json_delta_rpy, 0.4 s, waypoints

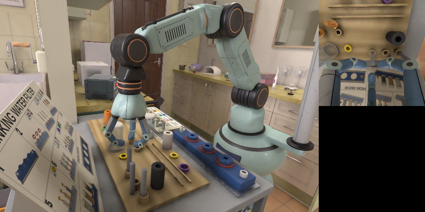R 557 56 121, -1 0 -100, 52 86 -1, 28, tips 0 -22 133, 19 11 133, -19 11 133. Base. Camera 719 475 382, -49 -82 -31, -87 50 6

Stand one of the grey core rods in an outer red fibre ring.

{"arm": {"position": {"x": 2.5, "y": 3.1, "z": -26.4}, "grip": 0.15, "thumb": {"thumb_x": 0.0, "thumb_y": 6.0, "thumb_z": 0.0}, "index": {"index_x": -5.0, "index_y": -3.0, "index_z": 0.0}, "middle": {"middle_x": 5.0, "middle_y": -2.0, "middle_z": 0.0}}, "base": {"forward": -0.2, "left": 0.1, "turn_left": 0.0}}
